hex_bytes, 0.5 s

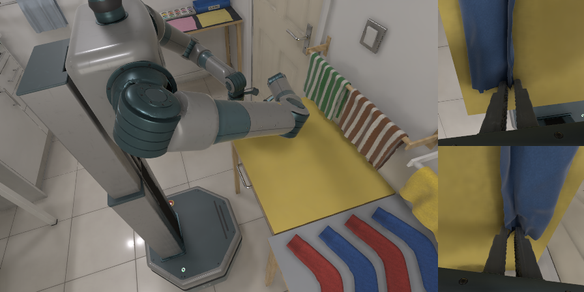R 280 860 905, 37 89 28, -29 -17 94, 12. L 11 863 826, 0 100 0, 28 0 -96, 12. Base. Camera 1641, -7 77 63, 100 9 0

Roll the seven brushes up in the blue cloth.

7CD5FC5AE84D7D497FDD877788E5398157FE802CB7800800800
